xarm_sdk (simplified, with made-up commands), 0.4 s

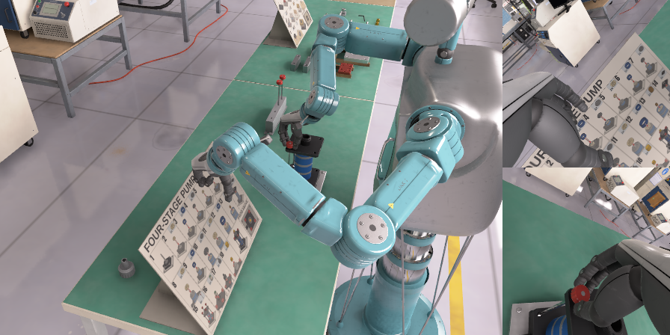R 420 -18 985, 0 0 -100, 79 -62 0, 14, tips 9 32 123, 25 61 125, 8 62 125. L 506 385 1108, -5 -13 -99, -94 34 0, 44, tips 15 -6 124, 15 -87 125, 6 -44 74. Base. Camera 190 1106 1783, 24 -75 -62, -95 -30 0
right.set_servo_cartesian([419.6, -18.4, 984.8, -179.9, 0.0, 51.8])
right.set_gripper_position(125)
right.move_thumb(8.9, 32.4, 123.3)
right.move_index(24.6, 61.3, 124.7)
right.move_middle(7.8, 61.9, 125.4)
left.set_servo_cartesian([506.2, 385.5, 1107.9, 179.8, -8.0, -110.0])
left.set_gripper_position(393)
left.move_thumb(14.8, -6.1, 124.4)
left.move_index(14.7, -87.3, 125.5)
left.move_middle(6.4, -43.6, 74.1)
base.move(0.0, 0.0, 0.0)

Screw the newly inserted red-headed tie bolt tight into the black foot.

right.set_servo_cartesian([419.7, -16.5, 985.7, -179.8, 0.0, 51.9])
right.set_gripper_position(143)
right.move_thumb(9.0, 31.3, 123.3)
right.move_index(24.8, 62.2, 124.7)
right.move_middle(7.7, 62.9, 125.4)
left.set_servo_cartesian([506.1, 386.1, 1107.7, 179.8, -8.0, -110.0])
left.set_gripper_position(389)
left.move_thumb(14.8, -6.2, 124.4)
left.move_index(14.7, -87.5, 125.5)
left.move_middle(6.4, -43.4, 73.7)
base.move(0.1, 0.2, 0.0)
